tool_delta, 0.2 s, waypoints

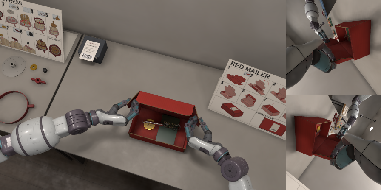R 191 1204 370, 0 26 97, -100 -1 1, 0, tips 22 44 152, 30 62 153, 6 66 153. L -95 1205 460, 53 25 81, -84 0 55, 1, tips 22 -50 151, 30 -69 154, 6 -75 153. Base. Camera 2194, -3 92 38, 100 3 0

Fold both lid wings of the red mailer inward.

R502508499508500502499t501513496i500490496m500498499 L502492500492500498499t502489496i500510496m500500500 B500500500
